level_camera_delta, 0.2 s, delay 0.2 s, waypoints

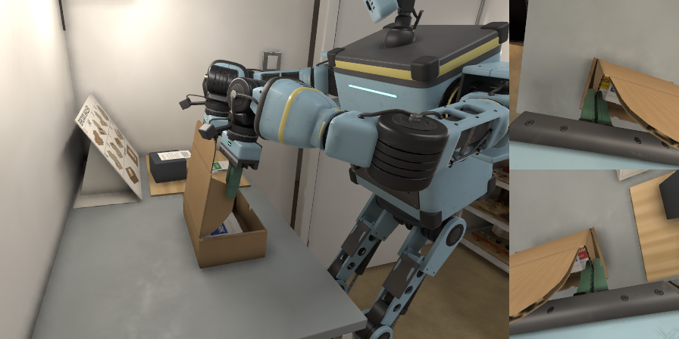R -109 319 853, -16 99 -5, -26 0 97, 2. L -36 319 649, -16 98 -6, -40 -1 92, 2. Base. Camera 1301, 2 38 93, 100 -5 0

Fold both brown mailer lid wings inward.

R528528509491498533498 L527526511488502532498 B500500500
